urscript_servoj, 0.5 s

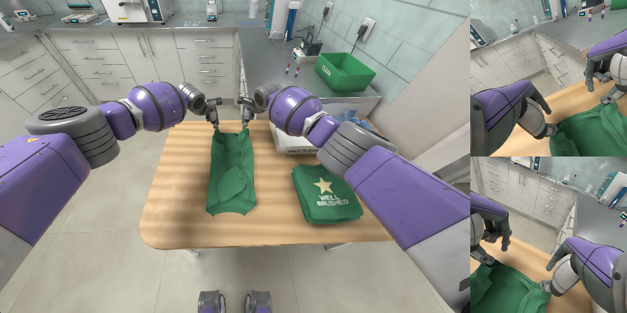R joints 91 11 -65 44 53 -50 35, 706 -39 856, -6 24 -97, 100 4 -5, 11, tips 15 28 124, 15 65 125, 6 44 74, -10 40 66. L joints 100 20 -91 53 67 -43 49, 699 79 854, -5 -24 -97, -100 -3 6, 12, tips 15 -28 125, 15 -65 126, 7 -43 74, -10 -40 66. Torso joints 435. Base. Head 0 52. Camera 160 0 1311, 62 0 -78, 0 -100 0
servoj([1.5928, 0.1853, -1.1419, 0.7752, 0.9238, -0.8720, 0.6105]) # right
rq_move(224) # right
set_thumb([0.015, 0.028, 0.124]) # right
set_index([0.015, 0.065, 0.125]) # right
set_middle([0.006, 0.044, 0.074]) # right
set_ring([-0.010, 0.040, 0.066]) # right
servoj([1.7451, 0.3419, -1.5827, 0.9209, 1.1649, -0.7457, 0.8536]) # left
rq_move(224) # left
set_thumb([0.015, -0.028, 0.125]) # left
set_index([0.015, -0.065, 0.126]) # left
set_middle([0.007, -0.043, 0.074]) # left
set_ring([-0.010, -0.040, 0.066]) # left
set_torso([0.435])
set_base([0.000, 0.000, 0.0000])
set_head([-0.0017, 0.9019])

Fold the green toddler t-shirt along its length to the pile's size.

servoj([1.5921, 0.2221, -1.1457, 0.8566, 0.8808, -0.8584, 0.6641]) # right
rq_move(221) # right
set_thumb([0.015, 0.027, 0.124]) # right
set_index([0.015, 0.066, 0.125]) # right
servoj([1.7595, 0.3711, -1.5845, 0.9824, 1.0945, -0.7289, 0.9196]) # left
rq_move(223) # left
set_index([0.015, -0.066, 0.126]) # left
set_middle([0.006, -0.044, 0.074]) # left
set_ring([-0.010, -0.041, 0.065]) # left
